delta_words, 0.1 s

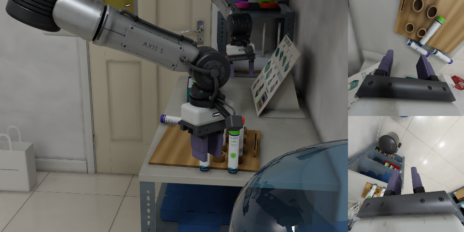R 65 396 895, 1 100 0, -81 0 -58, 26. L 240 438 1675, 9 99 -7, -100 9 2, 56. Base. Camera 1528, 0 34 94, 100 0 0

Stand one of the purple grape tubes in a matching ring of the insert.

R right 0 L left 21 down 11 near 1 tipaway 1 cw 9 open 4 B500500500
